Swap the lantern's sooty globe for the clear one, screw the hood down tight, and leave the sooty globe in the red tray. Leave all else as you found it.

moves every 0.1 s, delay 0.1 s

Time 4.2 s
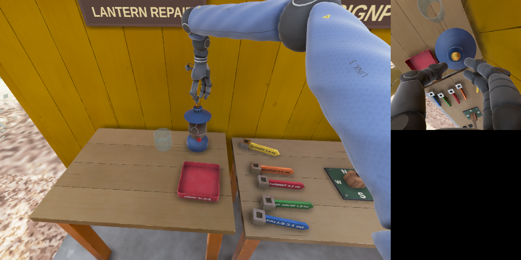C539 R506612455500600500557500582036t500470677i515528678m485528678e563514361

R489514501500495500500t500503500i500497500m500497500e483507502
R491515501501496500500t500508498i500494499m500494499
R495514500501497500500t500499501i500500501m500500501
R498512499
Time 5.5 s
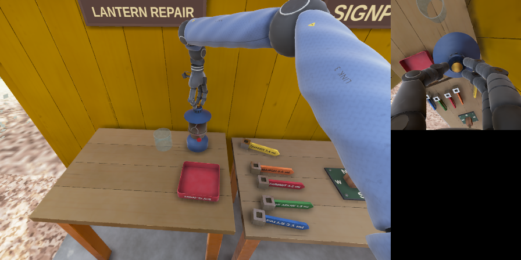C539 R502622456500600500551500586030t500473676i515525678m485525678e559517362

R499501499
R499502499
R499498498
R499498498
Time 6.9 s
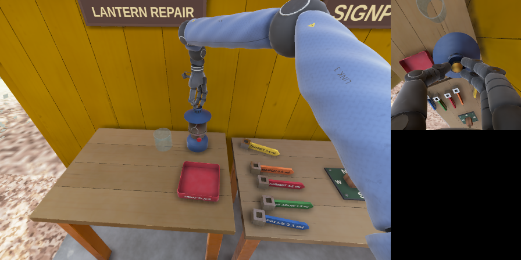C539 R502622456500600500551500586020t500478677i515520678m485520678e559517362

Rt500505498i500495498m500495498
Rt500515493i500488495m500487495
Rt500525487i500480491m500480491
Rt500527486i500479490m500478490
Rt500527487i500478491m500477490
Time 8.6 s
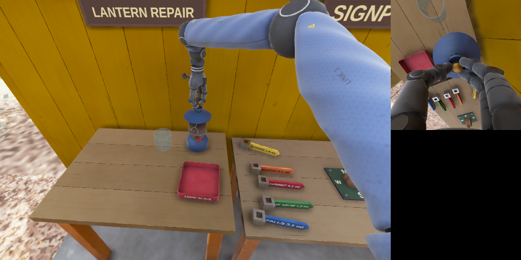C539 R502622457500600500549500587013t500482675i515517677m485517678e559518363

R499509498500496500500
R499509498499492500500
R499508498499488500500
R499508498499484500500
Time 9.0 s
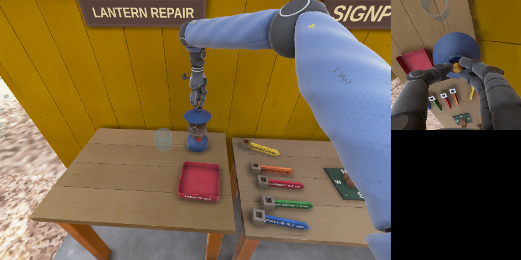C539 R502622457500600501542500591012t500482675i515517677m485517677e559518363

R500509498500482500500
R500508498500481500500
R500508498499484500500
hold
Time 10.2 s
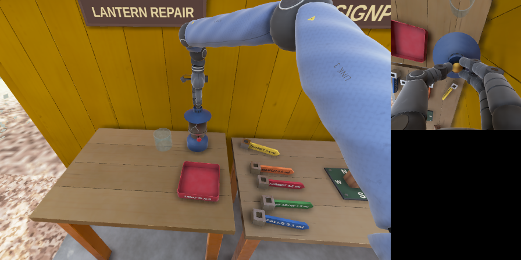C539 R503622457500600500485500599013t500482676i515517677m485517677e558513361

R499501499500448500500m500485494
R499501499500447500500t500519492i500486495
R499501499500447500500t500518492
R499501499500446500500e485488495
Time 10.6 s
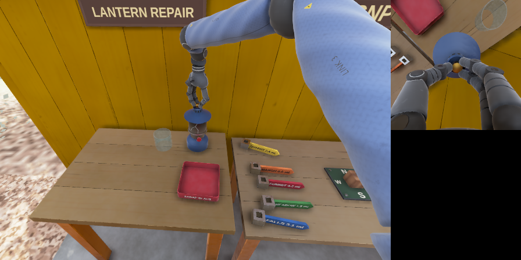C539 R503622457499600500422499562013t500481676i515517677m485517677e555506359

R498501499500446500500
R498501499500447499500
R498501499500449499500
R498501498500451500500
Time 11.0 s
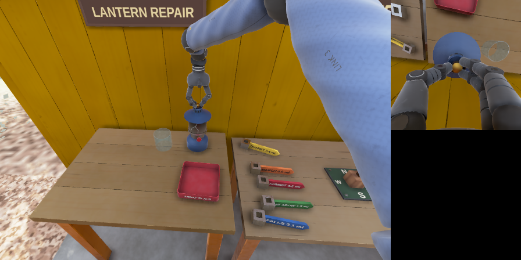C539 R503622458500600500401500489013t500481676i515517677m485517677e550499355

R498501498500452500500
R498501498500452500500
R498501498500452500500
R498501498499452500500
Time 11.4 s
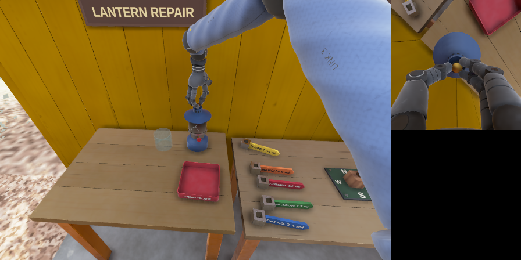C539 R503622458500600500432500427013t500481676i515517677m485517677e547497354

R497501498499452499500
R497501498500452499500
R498501497500451500500
R498501497500451500500
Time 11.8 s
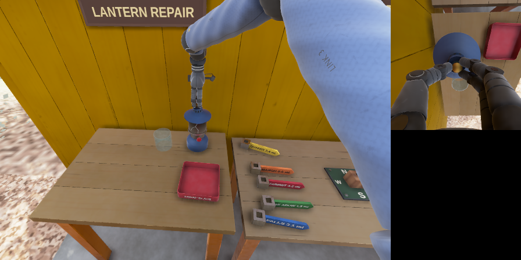C539 R503622458500600500496500400013t500481676i515517677m485517677e547497354

R498501497500452500500
R498501497500452500500
R498501497499452499500
R498501497499452499500
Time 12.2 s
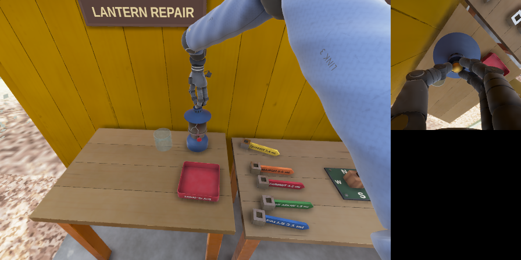C539 R502622458500600500563500422013t500481676i515517677m485517677e547497354

R499501497500452500500
R499501497500452500500
R500501497500452500500
R499501497499452500500
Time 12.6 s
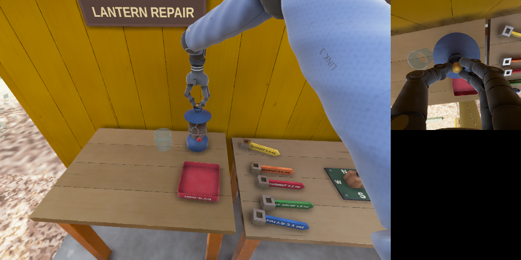C539 R502622457500600500598500482013t500481676i515517677m485517677e547497354

R500501497499452499500
R500500497500452499500
R500499497500452500500
R500499498500456500500
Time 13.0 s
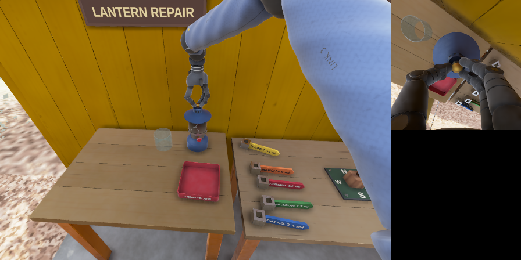C539 R502622457500600500586499551013t500481676i515517677m485517677e547496354

R500499498500472500500
hold
hold
hold
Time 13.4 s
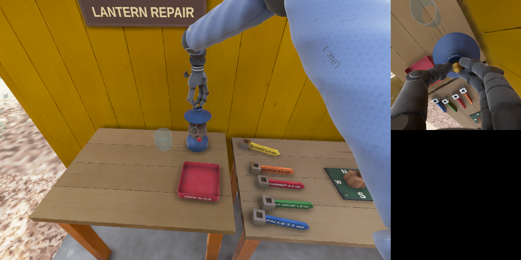C539 R502622457500600500565500576013t500481676i515517678m485517677e547496353

Rt500509497i500493498m500493498e498511505
R499499498500503500500t500501500i500499500m500499500
R499499498500506500500t500498500i500501500m500501500
R498499499500512499500t500497500i500502500m500502500
R498500499500528499500t500497499i500503499m500503499
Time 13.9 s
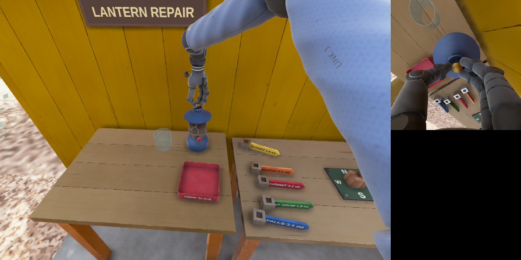C539 R502622456500600500568500574016t500480676i515518678m485518678e548496354

R498500499500544500500t500493500i500508500m500507500e507525511
R499499499500552500500t500494500i500510500m500508500
R500499500500554500500i500510500m500508500e506530512
R498499500500553500500i500504500m500503500
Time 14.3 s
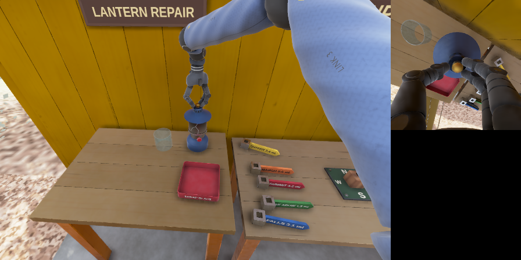C539 R502622457500600500597500526029t500473676i515525678m485525678e552502357

R499499500500553500500i500500501
R499499499500553499500i500498500m500499500
R499500499500553499500i500498500
R499499499500553500500t500500501
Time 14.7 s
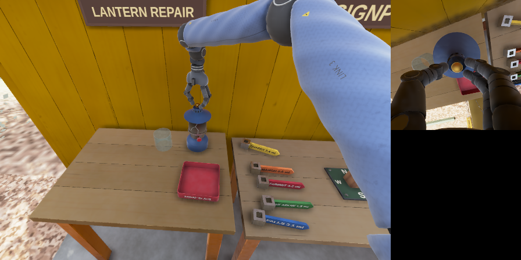C539 R502622457500600500586500449034t500472676i515528678m485528678e555512360

R501499499500553500500
R501499499500553500500
R500500499500553499500
R500499498500552499500
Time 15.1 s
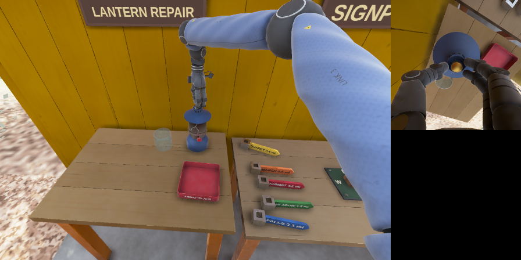C539 R502622458499600500524500403033t500472677i515527678m485527678e558519362

R499499498500551500500
R500499498501550500500
R501500497500549499500e495511502
R501499497500548500500e494506502
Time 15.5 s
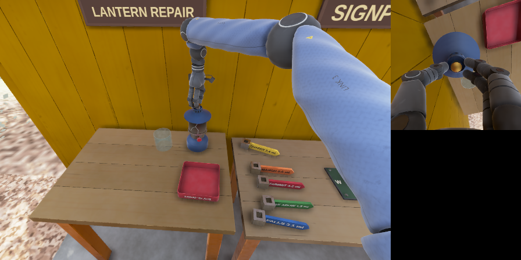C539 R503622458499600500450500413033t500472677i515527678m485527678e560525364

R499498497500548500500e494504501
R499499497500548500500e495505501
R499499497500548500500e495504501
R500499497501549500500e497505502
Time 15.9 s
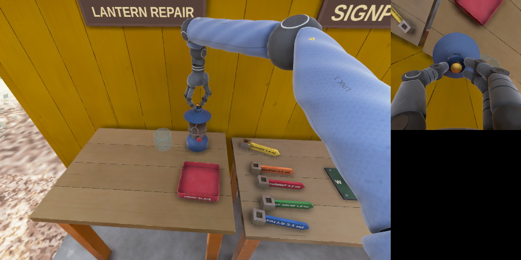C539 R503622457499600500406499467033t500472677i515527678m485527678e561526364

R499499498501549500500e497505501
R499499497500548500500e494505501
R498499497500548500500e493504501
R498498498500548500500e493504501
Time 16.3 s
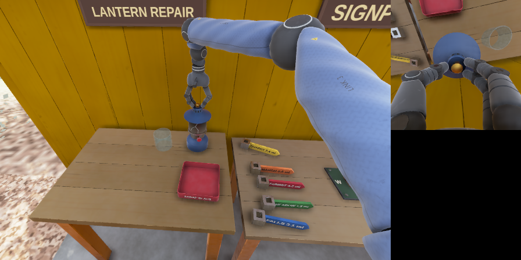C539 R503622457500600500407500537033t500472677i515527678m485527678e562526364

R498498498500548500500e494503500
R498499498501549500500e494504501
R498499498501549500500e493505502
R498499498500548500500e492505501
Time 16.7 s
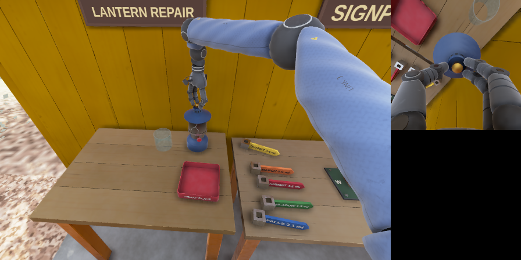C539 R503622456500600500455500589033t500472677i515527678m485527678e562525364

R497499498500548500500e492503500
R497499498500548500500e492503500
R498498498501541500500
R499498499501523500500
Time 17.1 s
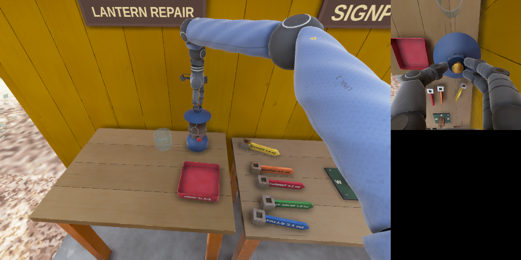C539 R502622456500600500525500597033t500472677i515527678m485527678e561525364

R499499499500507500500
hold
hold
R499499498
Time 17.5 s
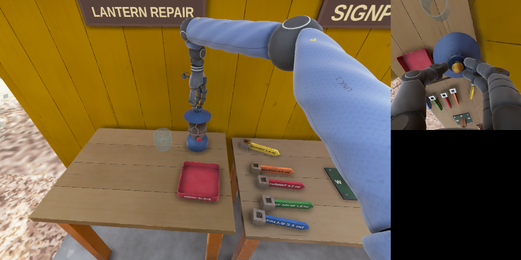C539 R502622456500600500544500590033t500472677i515527678m485527678e561526364

Rt500503500i500498500m500498500
Rt500512500i500489500m500490500e492499500
R499499499500499500500t500513499i500488500m500489500
R499498498500498500500t500506500i500489500m500489500
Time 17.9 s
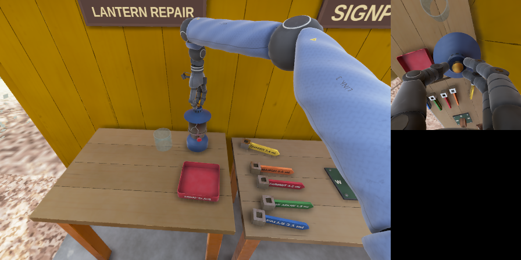C539 R502622456500600500544500590027t500476677i515525678m485525678e561525364

R499498498500497500500t500502499i500499499m500499500
R499499498500496500500t500507497i500496498m500497498
R499499498500494500500t500512495i500492496m500494497
R499499498500487500500t500514494i500490496m500491496e492498500
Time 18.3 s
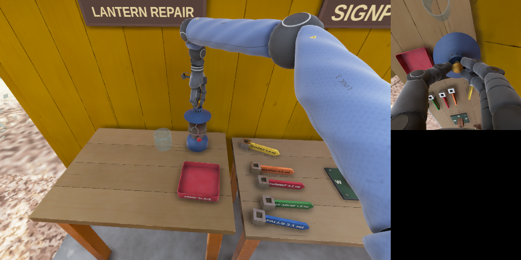C539 R502622456500600500540500592017t500480677i515520679m485520678e561525364

R500499498500478500500t500513495
R500499498500465500500t500511496
R500499499500454500500t500509497i500493498m500494498
R500499499500448500500t500510496i500492498m500493498e490489497
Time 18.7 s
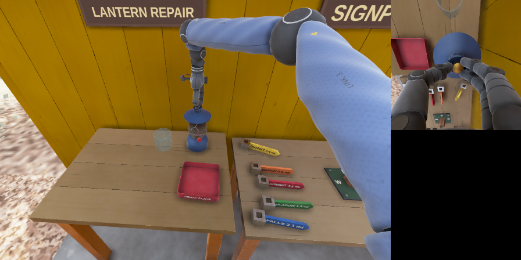C539 R502622456500600500508500600014t500482676i515519678m485519677e561522363

R500499499500447500500t500512496m500492498
R500499500500447500500t500512495i500491497m500491497
R499499500500447500500
R499499500500446500500e486487496
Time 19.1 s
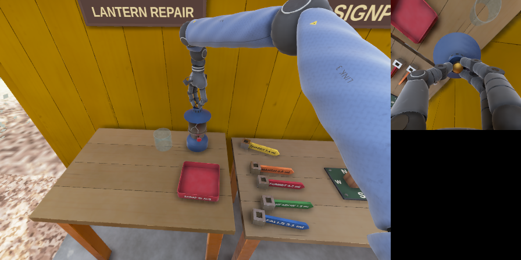C539 R503622456499600500436500577014t500482676i515518678m485519678e559515362

R499499500500446500500
R498499500500447500500
R498499500500447500500
R498499499500447500500e484488495
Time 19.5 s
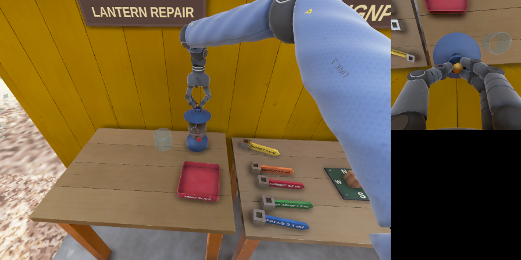C539 R503622457499600500400499508014t500482676i515518678m485519677e555508359

R498499499501447500500
R498499499501446500500
R498499499500446500500
R498499499500448500500
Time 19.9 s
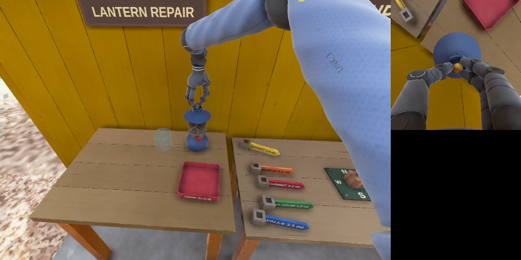C539 R503622458499600500424499435014t500482676i515518678m485519677e551501356

R498499499500451500500
R498499498500452500500
R498499499501452500500
R498499498501451500500
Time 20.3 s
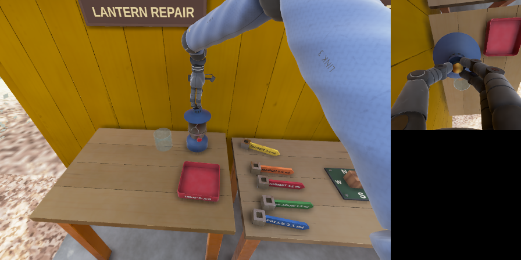C539 R503622458500600499489499401014t500482676i515518678m485519677e547498354

R499499498500451500500
R499499498500452499500
R499499498500452499500
R499499498500452500500
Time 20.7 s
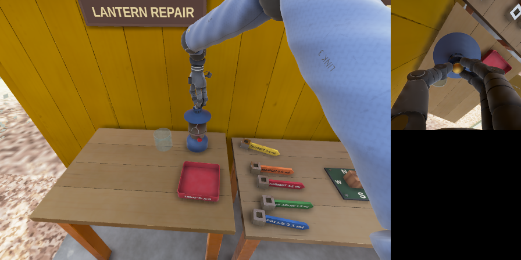C539 R502622457500600499557499418014t500482676i515518678m485519677e546497354

R499499499500452500500
R499499499500451500500
R499499498500451500500
R499499498500452500500
